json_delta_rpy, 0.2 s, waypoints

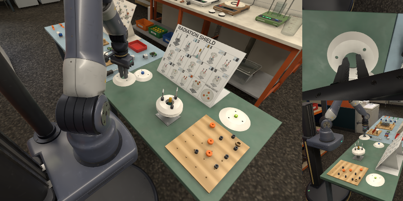R 353 292 105, 0 -1 -100, -32 95 0, 18. Base. Camera 11 -330 644, 45 52 -72, 77 -64 2

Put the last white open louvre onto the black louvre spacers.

{"arm": {"position": {"x": 9.0, "y": -43.2, "z": 28.2}, "rotation": {"roll": -0.1, "pitch": 0.0, "yaw": -3.0}, "grip": 0.20}, "base": {"forward": 0.0, "left": -0.1, "turn_left": 0.0}}
